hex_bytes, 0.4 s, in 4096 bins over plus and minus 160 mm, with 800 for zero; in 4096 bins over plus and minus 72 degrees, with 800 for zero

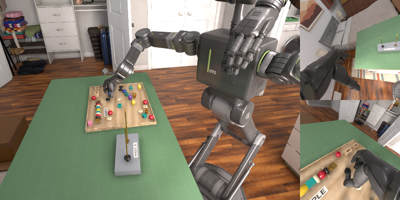R -248 607 1082, -26 95 -17, -55 0 84, 22, tips 17 21 106, 17 73 107, 7 43 74, -10 40 66, -21 39 60. L 233 204 541, 0 100 0, 77 0 64, 96, tips 15 12 123, 21 -106 124, 4 -106 125, -13 -107 122, -28 -104 102. Base. Camera 643, 0 51 86, 100 0 0

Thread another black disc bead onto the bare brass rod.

8057EB80A800800800C40800800800800800800800800800800800800800800800800800800800800800000800800800800800800800800800800800800800800800800800800
